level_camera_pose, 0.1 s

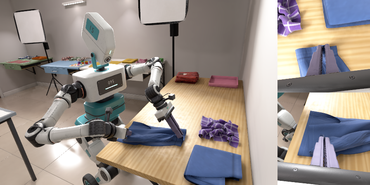R -97 531 748, 38 61 70, 89 -3 -46, 4. L 165 543 723, 47 84 -27, -47 -2 -88, 9. Base. Camera 1369, -3 38 92, 100 8 0
R476633437538561570589497454004 L541636431547584473453498412009 B500500500

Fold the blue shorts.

R477630439538561570589497454000 L542635431547584473453498412007
